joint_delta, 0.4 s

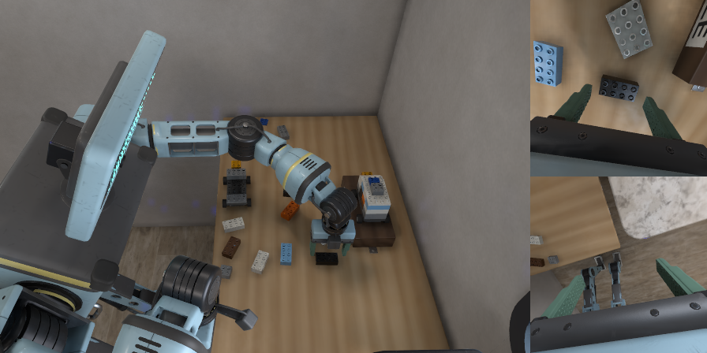R joints 150 52 -92 125 -62 97 -106, 377 -211 295, 0 0 -100, 0 -100 0, 110. L joints 117 17 -98 58 -88 81 -46, 645 143 52, -1 -1 -100, 100 5 -1, 79. Torso joints 363. Base. Camera 502 -498 1066, -4 67 -74, 100 6 0

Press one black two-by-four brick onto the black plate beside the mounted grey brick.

L494500498498496493499500
